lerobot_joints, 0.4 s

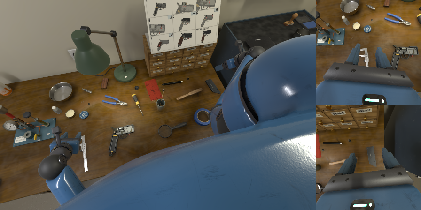R joints 63 23 89 25 -94 131, 418 -659 210, 51 -6 -86, -12 -99 0, 75. L joints 9 -23 135 11 -69 143, 435 228 206, 69 -8 -72, -37 -89 -26, 47. Torso joints 727. Base. Head -29 63. Camera 86 -31 872, 40 -22 -89, -48 -88 0
{"right_j1.pos": 62.5, "right_j2.pos": 23.3, "right_j3.pos": 89.5, "right_j4.pos": 25.4, "right_j5.pos": -93.5, "right_j6.pos": 130.5, "right_grip.pos": 80, "left_j1.pos": 8.6, "left_j2.pos": -22.8, "left_j3.pos": 134.6, "left_j4.pos": 11.4, "left_j5.pos": -69.0, "left_j6.pos": 143.1, "left_grip.pos": 50, "t1.pos": 726.7, "forward.pos": 0.0, "left.pos": 0.0, "turn_left.pos": 0.0, "pan.pos": -28.9, "tilt.pos": 62.9}

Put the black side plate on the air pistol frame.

{"right_j1.pos": 62.5, "right_j2.pos": 21.1, "right_j3.pos": 78.1, "right_j4.pos": 25.7, "right_j5.pos": -81.5, "right_j6.pos": 124.8, "right_grip.pos": 80, "left_j1.pos": 8.6, "left_j2.pos": -22.8, "left_j3.pos": 134.6, "left_j4.pos": 11.4, "left_j5.pos": -69.0, "left_j6.pos": 143.1, "left_grip.pos": 50, "t1.pos": 726.7, "forward.pos": 0.0, "left.pos": -0.1, "turn_left.pos": 0.0, "pan.pos": -28.9, "tilt.pos": 62.9}
